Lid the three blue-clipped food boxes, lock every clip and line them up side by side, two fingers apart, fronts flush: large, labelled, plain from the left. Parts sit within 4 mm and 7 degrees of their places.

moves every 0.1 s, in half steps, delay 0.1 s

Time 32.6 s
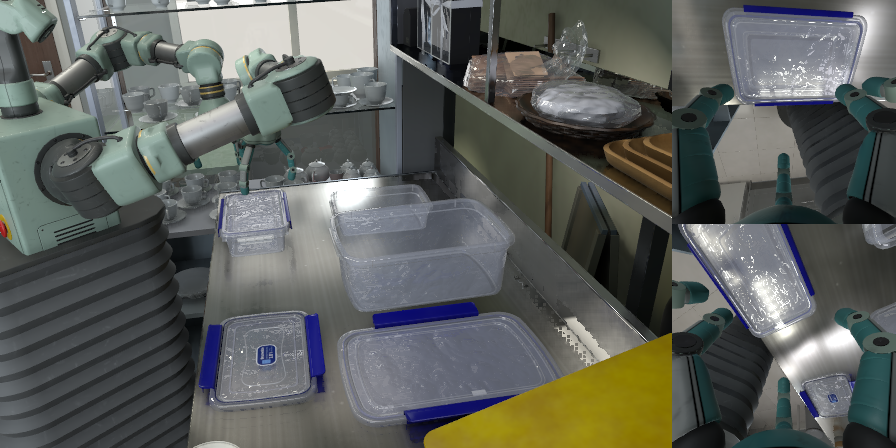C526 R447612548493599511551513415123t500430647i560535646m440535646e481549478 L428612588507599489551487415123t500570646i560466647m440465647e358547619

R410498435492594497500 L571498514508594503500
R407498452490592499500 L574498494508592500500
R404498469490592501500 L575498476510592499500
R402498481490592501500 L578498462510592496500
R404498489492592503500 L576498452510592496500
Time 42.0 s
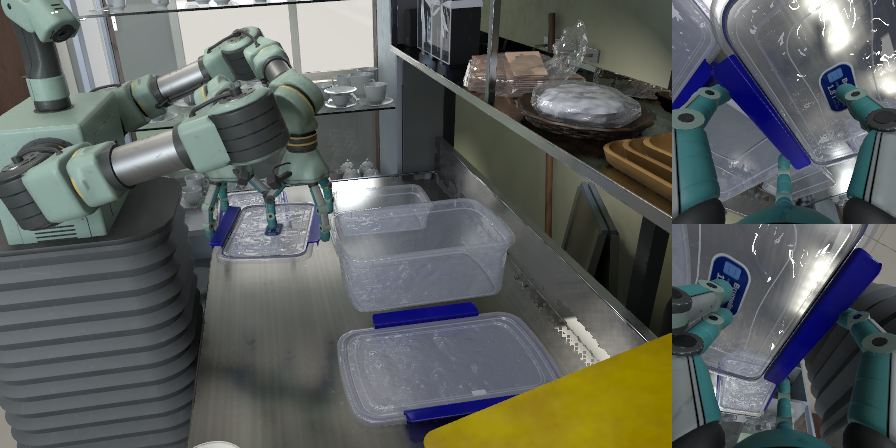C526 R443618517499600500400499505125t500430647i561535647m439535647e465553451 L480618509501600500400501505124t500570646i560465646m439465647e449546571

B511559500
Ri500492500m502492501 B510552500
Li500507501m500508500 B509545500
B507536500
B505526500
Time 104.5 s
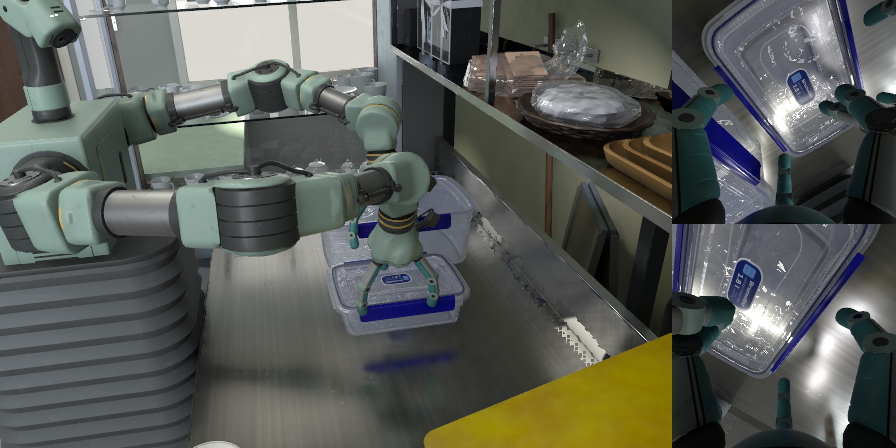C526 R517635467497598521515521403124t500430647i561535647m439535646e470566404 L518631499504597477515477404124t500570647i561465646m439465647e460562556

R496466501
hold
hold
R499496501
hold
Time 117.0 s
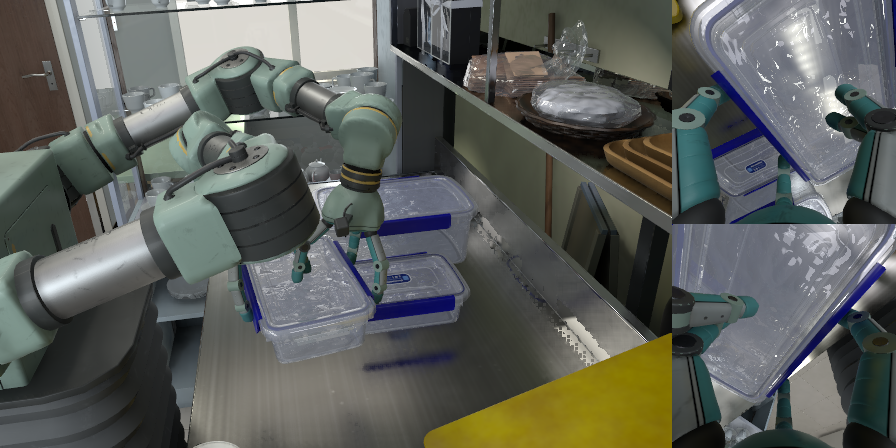C526 R465615438522597507407523473124t500430647i561535647m439535646e477551370 L496614440478597494407477473124t500570647i561465646m439465647e457547491

R503496506 B505469500
B504475500
B502483500
B501490500
hold
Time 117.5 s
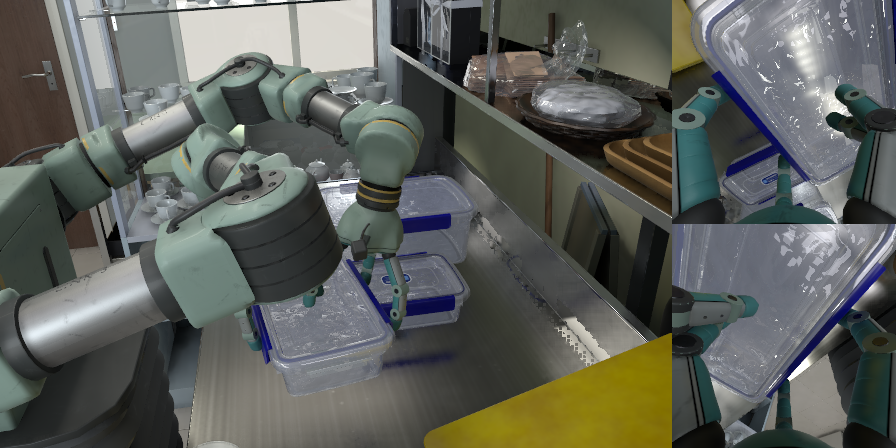C526 R469615422522597507407523473124t500430647i561535647m439535646e482551355 L500615425478597494407477473124t500570647i561465647m439465647e461547476

hold
Rm503493502
hold
Lm502509501
hold
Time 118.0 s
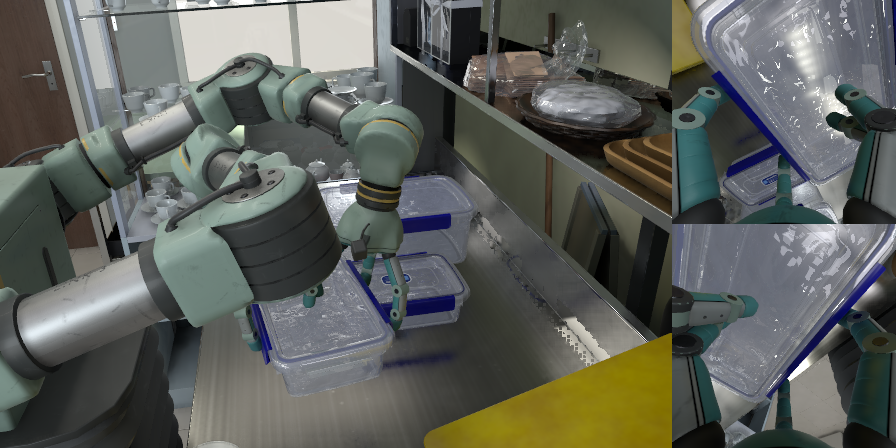C526 R469615423522597506407523473124t500430647i561535647m439535647e482551354 L500614425478597493406477473124t500570647i561465647m439465647e461547475

hold
hold
hold
R510498499500496497500m503494500 L494500500500494503500
R517502497500490497500 L501504504500488503500
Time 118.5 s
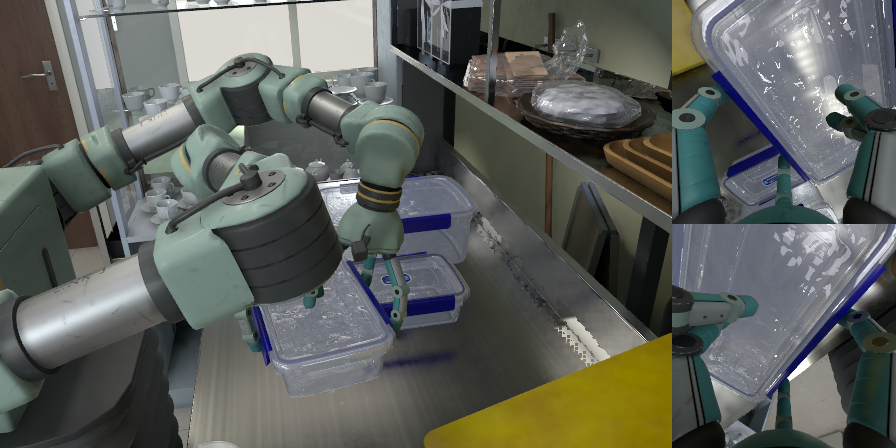C526 R469615422522597507407523473124t500430647i561535647m439535647e482551354 L500614425478597493406477473124t500570647i561465647m439465647e461547475

R530508493501480499500 L511510511500478503500
R540514492501470499500 L520516517500470503500
R548518489503462497500 L524520521500462503500i497507501
R555520487503458497500m503493501 L527522524500458503500
R558520487503456497500i497490500 L528522526500456503500
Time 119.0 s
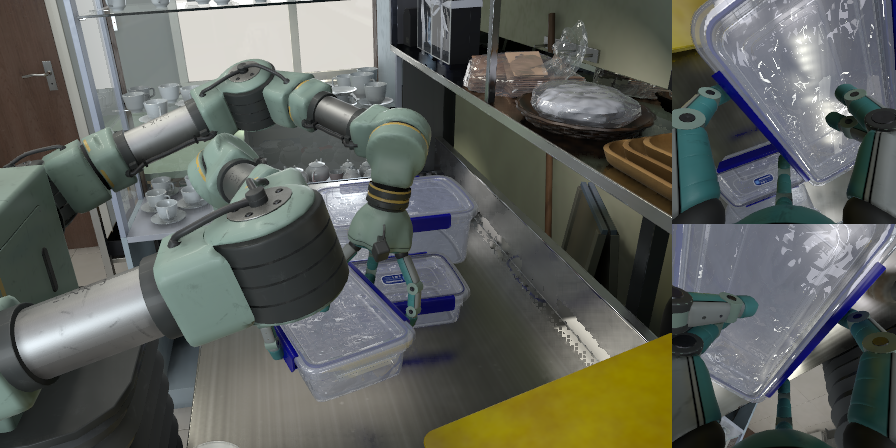C526 R475618421520597510412523458124t500430647i561535647m440535646e483554348 L505617428479597490412477458124t500570647i561465647m439465647e462550477

R559520489501454499500 L528522526499454501500
R562520492501454496500 L527524524499454501500m503509501
R565520492501454496500i497491501 L525524523499454501500
R564520493503454497500 L524522521499456501500
R566520493503454497500 L524522518499456501500
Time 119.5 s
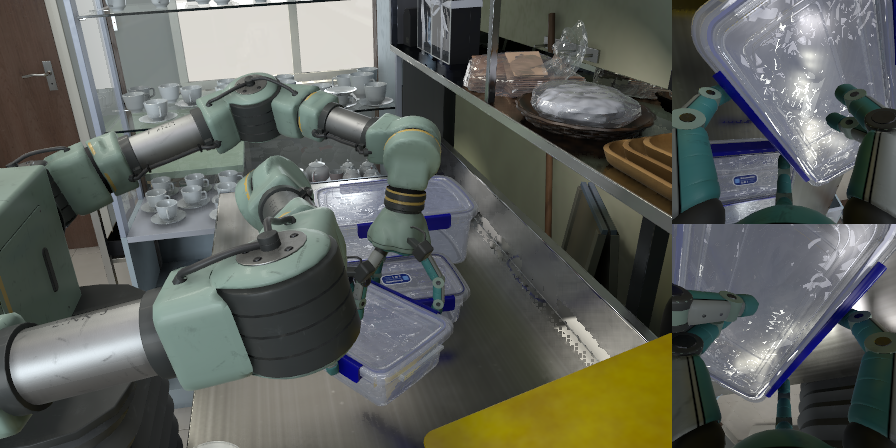C526 R488623418516597517432523430124t500430647i561535646m440535646e485559339 L514623435484597483432477430124t500570647i560465647m439465647e462556481

R566520496503454497500 L523522517499454501500
R566520496503454497500i497491502 L521524516499454501500
R566522499503454497500 L521522516499454501500
R568520500503454497500 L520522514499456501500
R568520503503454497500 L520522511499456501500i498507501
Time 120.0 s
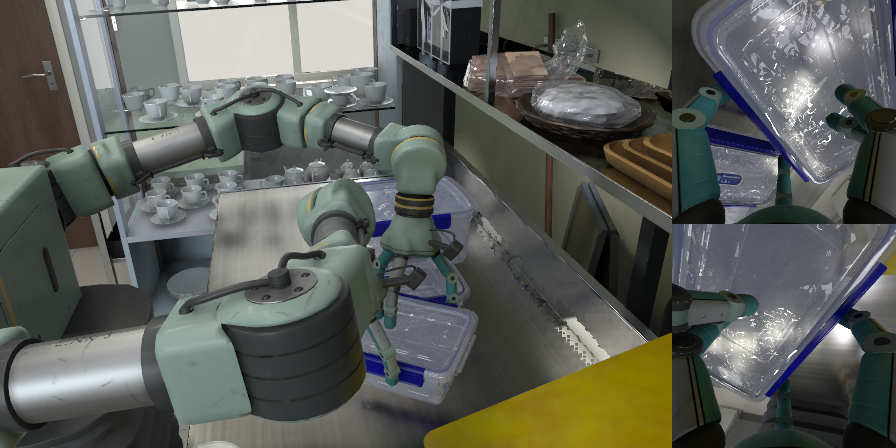C526 R502629416509597521460523411124t500430647i561535646m440535646e486564334 L521629441491597478460476411124t500570647i560465647m439465647e462561483

R568520503503454497500i496491501 L518522510499456501500
R568520506501454499500 L518522507499454501500
R566520507501454499500 L520522506499454499500i498507501
R561518510503458500500 L517520503499458499500
R554514511504462499500 L516518501499462499500
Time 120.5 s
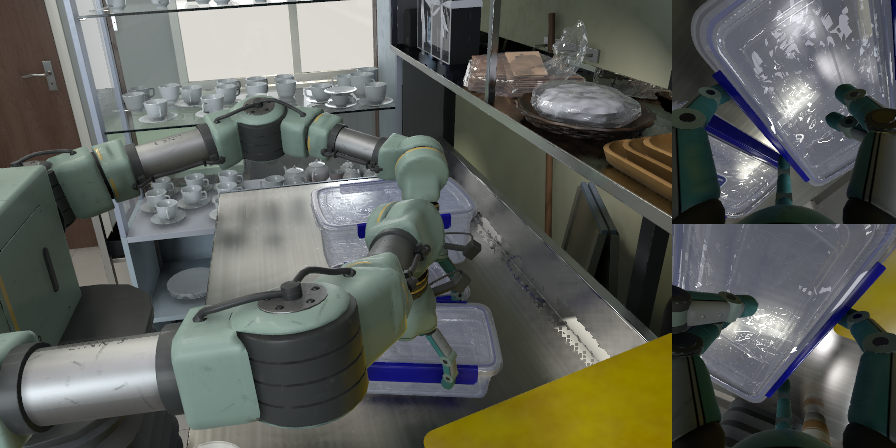C526 R518635416501597523493523403124t500430647i561535647m440535646e487569339 L526635445498597477493477403124t500570647i561465647m439465647e462566485

R541510510504470499500 L510512499497470500500i498506501
R525506509503478497500m502494502 L507506496497480500500
R511502509501486499500 L503500492
L499498490499494499500
hold
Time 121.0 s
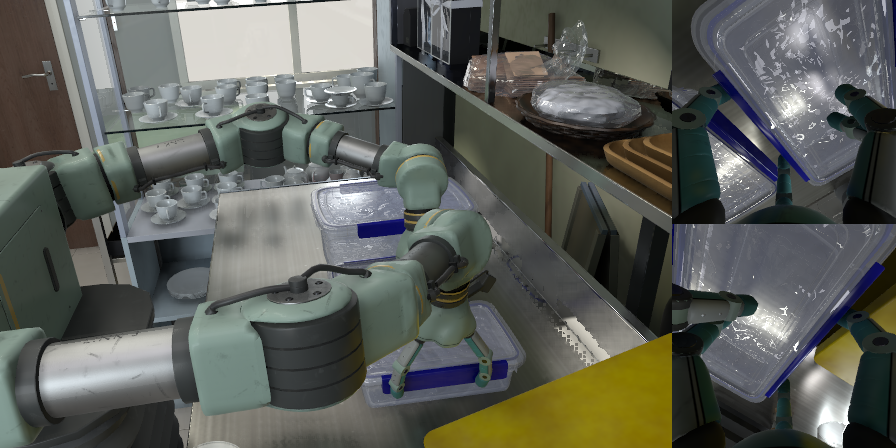C526 R528639416496597523513523404124t500430647i560535647m439535647e487573347 L530639447503597476514476404124t500570647i561465647m439465647e462568486

hold
hold
R493502507m503493500 L497502489i497505500
R493510507i497492501 L497512489
R494520506 L497522489
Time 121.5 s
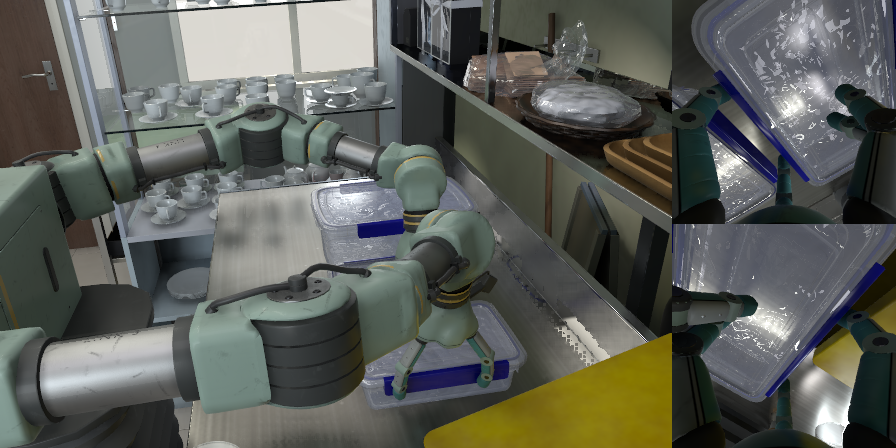C526 R528639416496597523514523404124t500430647i560535647m439535647e486573347 L530639447504597477514476404124t500570647i560466647m439465647e462568486

R496524507501498499500 L499524490i498505501
R496520507 L499518490
R494510506 L497510492
R493502496m503494501 L496502499
R494498489 L493498507
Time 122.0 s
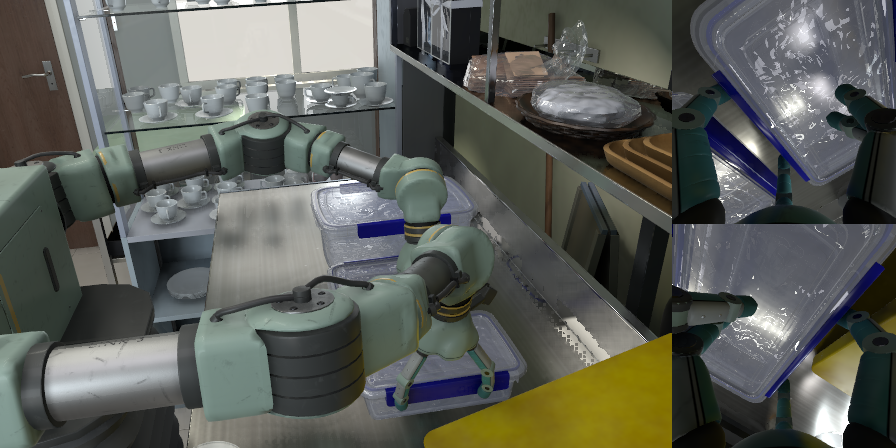C526 R528644416497597523514523404123t500430647i560534647m439534646e487576347 L530644448504597477514476404123t500570647i561466647m439466647e462572486

R494496486 L493496510
R496496490i497495501 L494496508i498502501
Ri499498501m502499500 Li500499500
R497496497m499503500 L497496500i501496499m501502500
Ri501501500m498505499 L497484500i502496499m500501500
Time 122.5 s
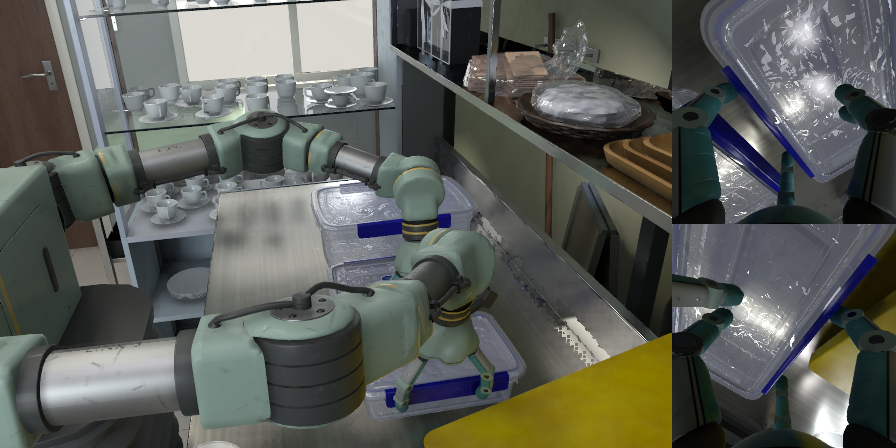C526 R528644414497597523515524404118t500430647i559529648m442530647e487576345 L529644449504597476514476404119t500570647i559468647m441472647e462572487

Ri501502500 L496468499m499500500
L497448497i501498500m498498500
Ri501505499 L497438497m499495499
L497438497m499494499
Ri501504499 L496448499m500494499
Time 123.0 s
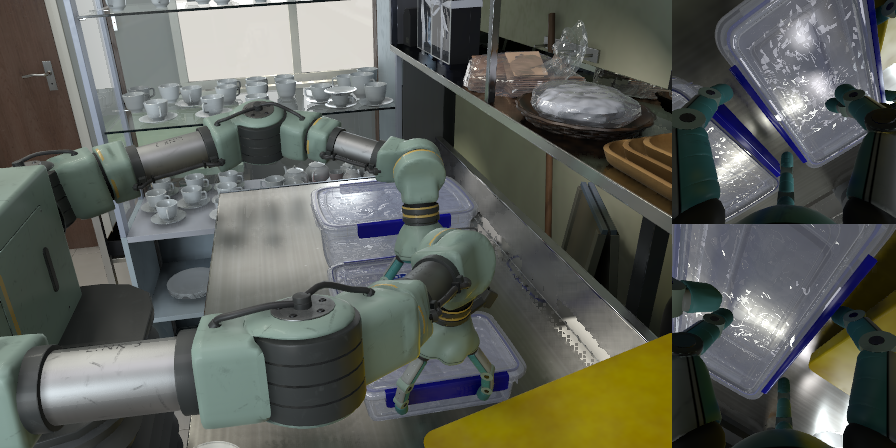C526 R528644414496597523515524404122t500430647i560532647m440534646e487576345 L530635449504597476515476404122t500570647i561465647m440470647e461567488

R497498497 L496468499
L497484500
hold
hold
hold
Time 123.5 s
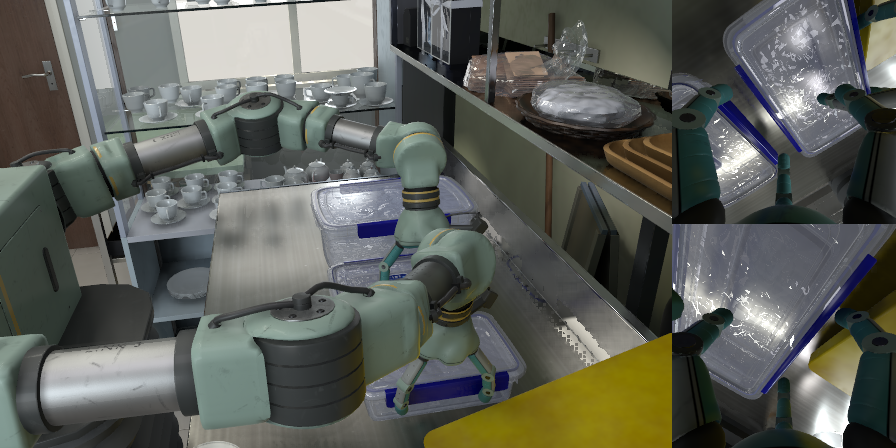C526 R528644414496597523515524404123t500430647i560535647m440535646e487576345 L530630450504597476515476404124t500570647i561465647m440465646e461564487

R494496500497500500500
R493496504
R493496510497500500500
R493496513497500500500
R493496516
R493496516
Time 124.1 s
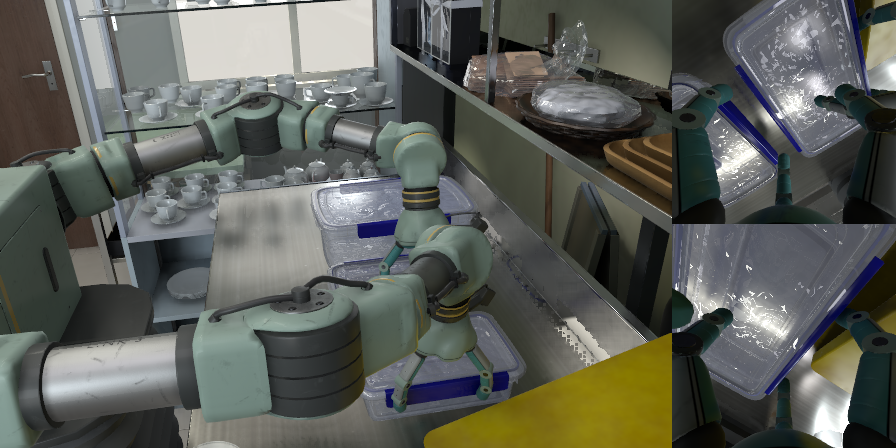C526 R528644416496598522515522404123t500430647i561535647m440535646e487576347 L530630449504597476515476404124t500570647i561465647m440465646e461564487

R494496514
R494496511
R496498510
hold
R496498501
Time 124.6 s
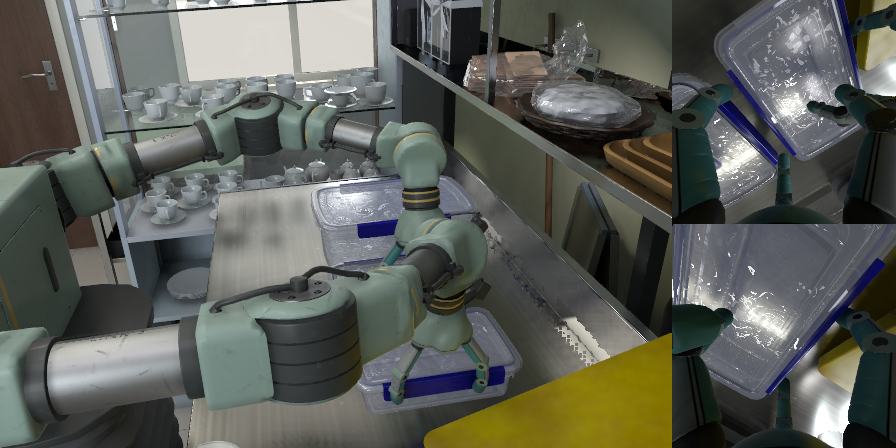C526 R527644420496598521515521403124t500430647i561535647m440535646e486576352 L530630450504597476515476404124t500570647i561465647m440465646e461564487

hold
R497496492
R499496487
R499496484
R499496487
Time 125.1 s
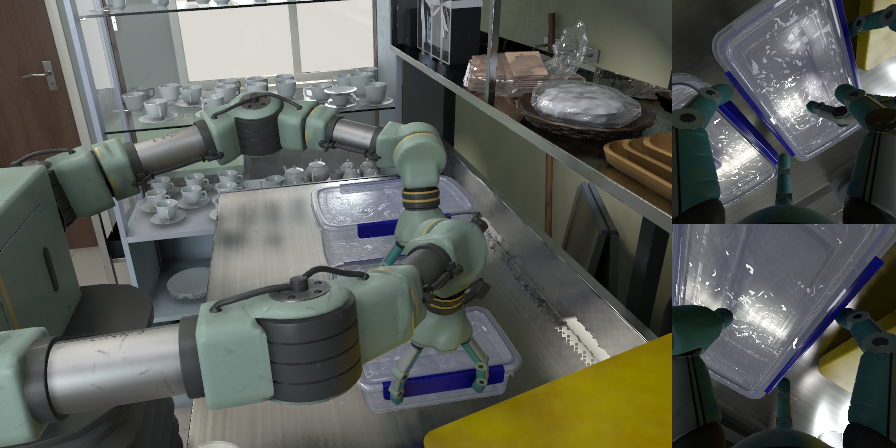C526 R527644419496598521515521403124t500430647i561535647m440535646e486576350 L530630450504597476515476404124t500570647i561465647m440465646e461564487

R497486492
R497472494
R497452497
R499438499
R496438499500502500500
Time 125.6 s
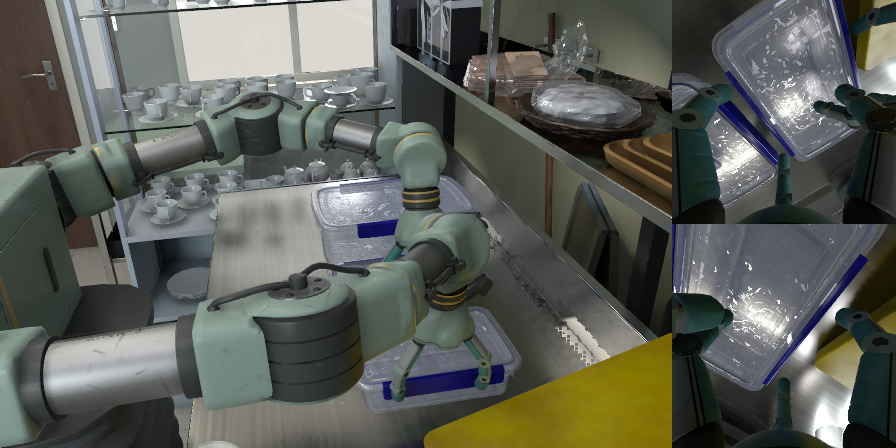C526 R527638417496598521515522403124t500430647i561535647m440535646e486571349 L530630450504597476515476404124t500570647i561465647m440465646e461564487

R496448499
R496468499
hold
R497496497
hold
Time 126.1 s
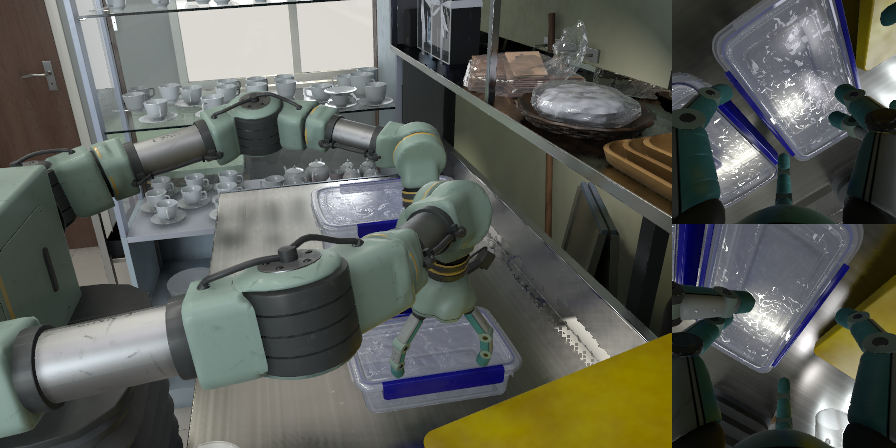C526 R527630418497598521514521403124t500430647i561535647m440535646e486567349 L530630450504597476515476404124t500570647i561465647m440465646e461564487

hold
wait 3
R496498496
hold
hold
hold
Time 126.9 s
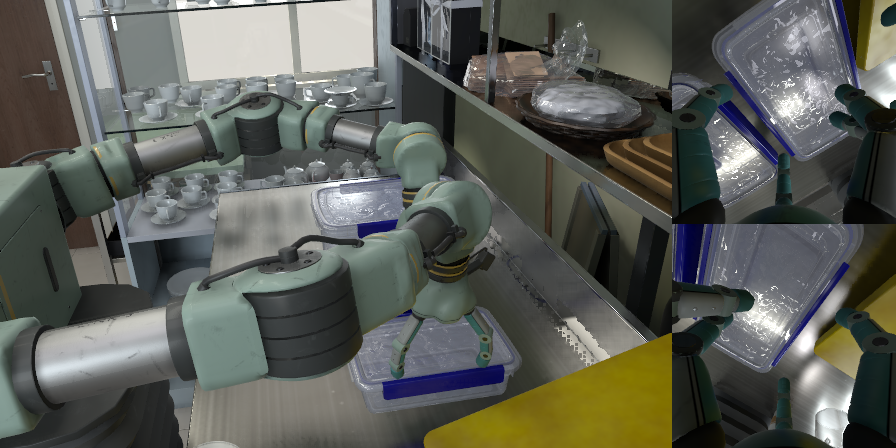C526 R527631417496598521514521403124t500430647i561535647m440535646e486567349 L530630450504597476515476404124t500570647i561465647m440465646e461564487

R496482499 L496482499
R494464497 L494464497
R487438496 L487438499
R476422490 L473422499
R451420479 L446418503
R424428469 L419428504
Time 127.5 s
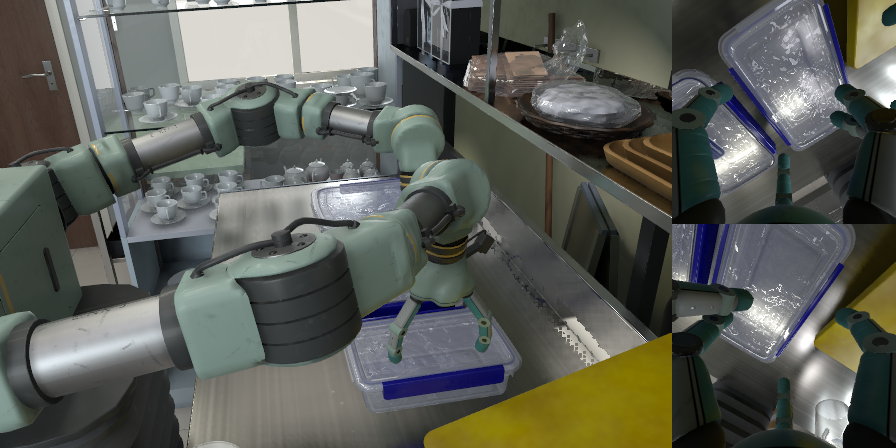C526 R525620417497598521514522403124t500430647i561535647m440535646e485559345 L527620450504597476515476404124t500570647i561465647m440465646e457556490

R402440459 L395440505
R391448456 L383448507e431458569
R387454455 L378454508
R391458456 L383458507
R408464462 L402464504
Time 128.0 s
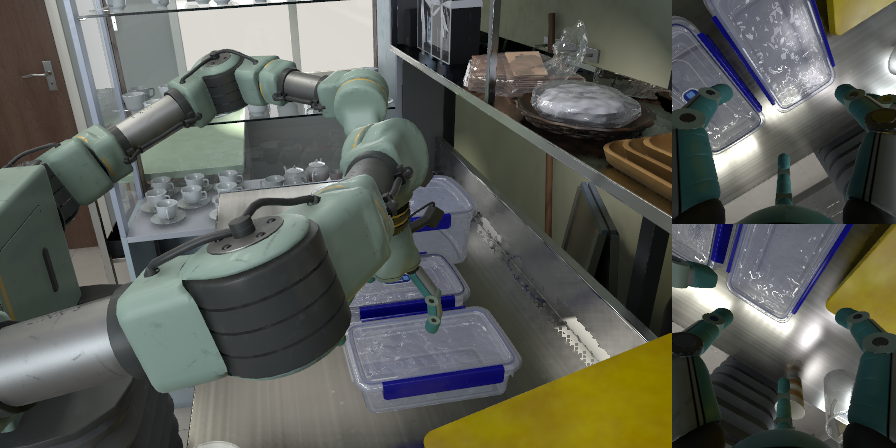C526 R503607408497598521514522403124t500430647i561535647m440535646e482549327 L503607452505597476515476404124t500570647i561465647m440465646e440546507

R431472470 L426472503
R460484483 L458484503
R483492491
hold
hold
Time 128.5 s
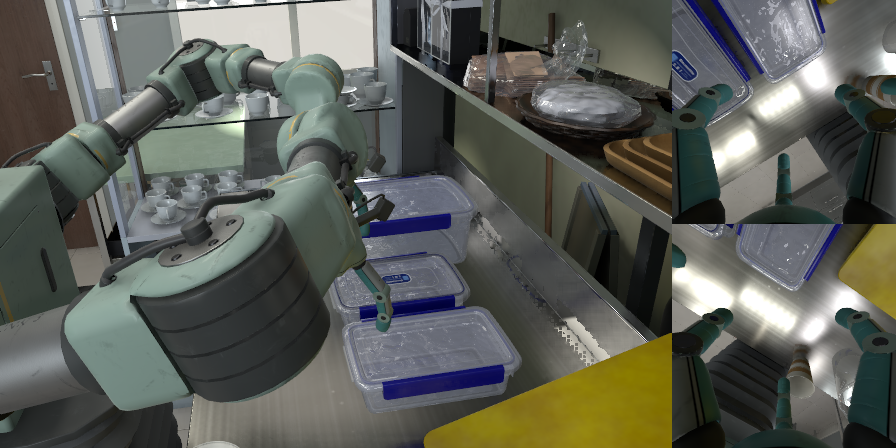C526 R491603403497598521514521403124t500430647i561535647m440535646e480547322 L491603453504597476515476404124t500570647i561465647m440465646e434545512

hold
L496496496
hold
hold
R497498500
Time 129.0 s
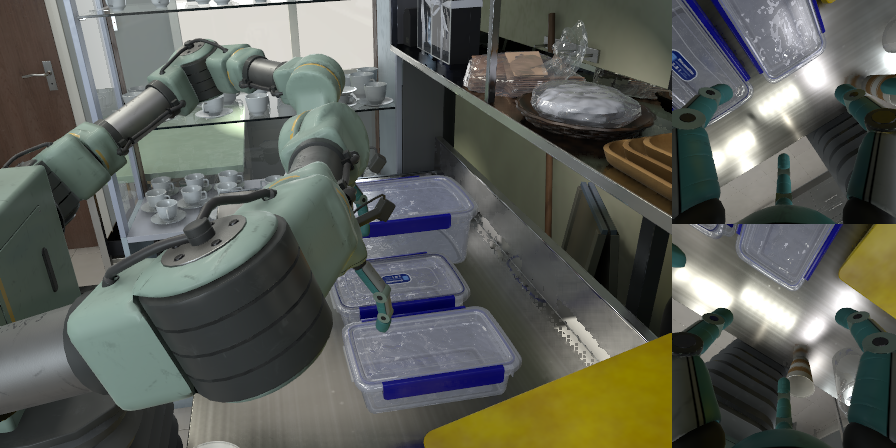C526 R491603403497598521514521403124t500430647i561535647m440535646e480547322 L491603453504597476515476404124t500570647i561465647m440465646e434545512

L499498499
hold
hold
hold
hold
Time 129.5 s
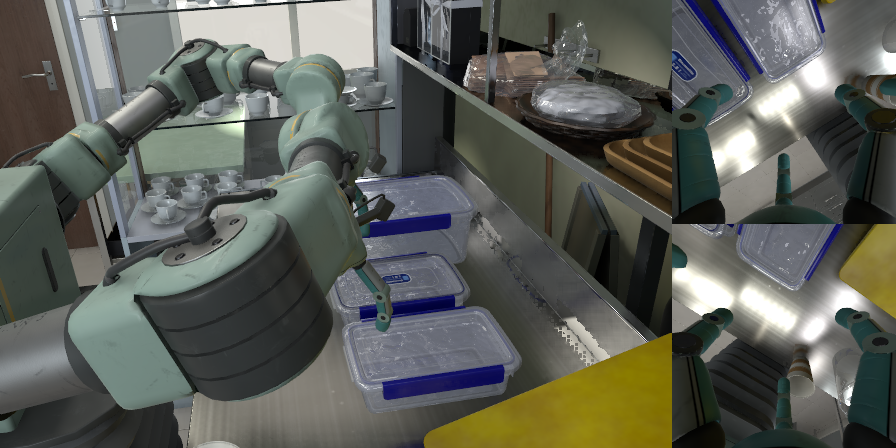C526 R491603403497598521514521403124t500430647i561535647m440535646e480547322 L491603453504597476515476404124t500570647i561465647m440465646e434545512

hold
hold
hold
hold
hold
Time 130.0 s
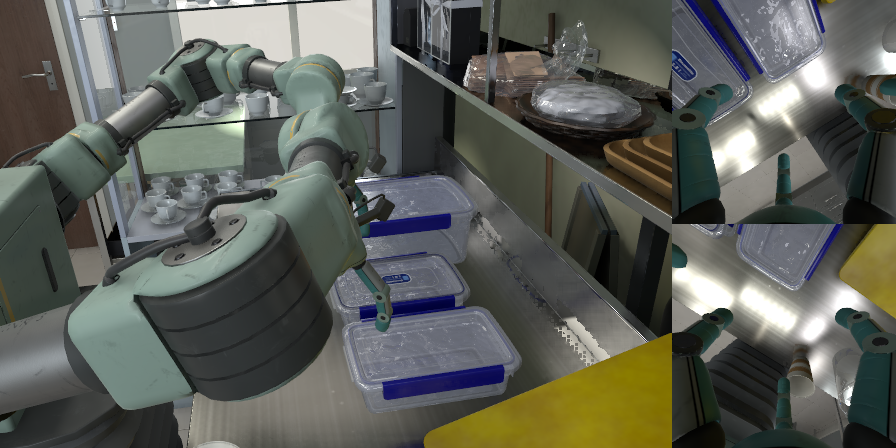C526 R491603403496598521514521403124t500430647i561535647m440535646e480547322 L491603453504597476515476404124t500570647i561465647m440465646e434545512

done
